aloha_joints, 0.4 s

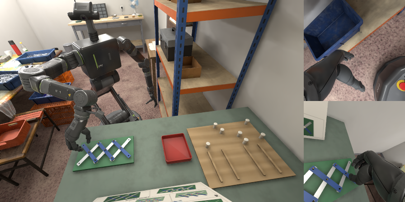R joints 109 43 -111 74 67 -93 107, 594 -406 937, 0 0 -100, 22 -98 0, 25, tips 14 26 124, 21 67 126, 4 66 126, -13 68 122, -28 69 109. L joints -2 42 -61 48 56 -7 65, 103 400 347, -26 -48 -84, -57 -62 54, 96, tips 15 12 123, 21 -106 124, 4 -106 125, -13 -107 122, -28 -104 102. Torso joints 239. Base. Camera 1081 -389 1472, -59 49 -65, 68 73 -6
[-0.028, 0.731, -1.066, 0.833, 0.977, -0.119, 1.132, 1.00, 0.015, 0.012, 0.123, 0.021, -0.106, 0.124, 0.004, -0.106, 0.125, -0.013, -0.107, 0.122, -0.028, -0.104, 0.102, 1.904, 0.748, -1.938, 1.293, 1.175, -1.622, 1.874, 0.27, 0.014, 0.026, 0.124, 0.021, 0.067, 0.126, 0.004, 0.066, 0.126, -0.013, 0.068, 0.122, -0.028, 0.069, 0.109, 0.239, 0.000, 0.000, 0.000]

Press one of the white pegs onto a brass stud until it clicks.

[-0.028, 0.731, -1.066, 0.833, 0.977, -0.119, 1.132, 1.00, 0.015, 0.012, 0.123, 0.021, -0.106, 0.124, 0.004, -0.106, 0.125, -0.013, -0.107, 0.122, -0.028, -0.104, 0.102, 1.908, 0.748, -1.935, 1.293, 1.176, -1.627, 1.872, 0.27, 0.014, 0.026, 0.124, 0.020, 0.069, 0.126, 0.004, 0.067, 0.125, -0.013, 0.068, 0.122, -0.028, 0.069, 0.109, 0.239, 0.000, 0.000, 0.000]
